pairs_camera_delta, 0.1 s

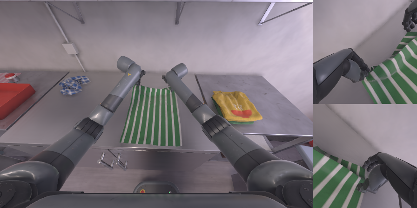R 113 -128 795, 0 68 73, -1 -73 68, 53, tips 17 12 124, 27 81 125, 6 82 125, -16 82 121. L -132 -145 743, -1 67 74, -9 74 -67, 0, tips 14 -42 122, 24 -51 125, 6 -55 124, -13 -48 121. Base. Head 0 49. Camera 554, 0 -66 -75

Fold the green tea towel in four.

R: position x=+0 y=+1 z=+0 grip=-1 thumb thumb_x=+0 thumb_y=+0 thumb_z=+0 index index_x=+0 index_y=+0 index_z=+0 middle middle_x=+0 middle_y=+0 middle_z=+0 ring ring_x=+0 ring_y=+0 ring_z=+0 | L: thumb thumb_x=+7 thumb_y=-30 thumb_z=-16 index index_x=-2 index_y=+22 index_z=-11 middle middle_x=+0 middle_y=+9 middle_z=-4 ring ring_x=+0 ring_y=+0 ring_z=+0 | base forward=+0 left=+0 turn_left=+0.0 | head pan=-0.1 tilt=+0.0
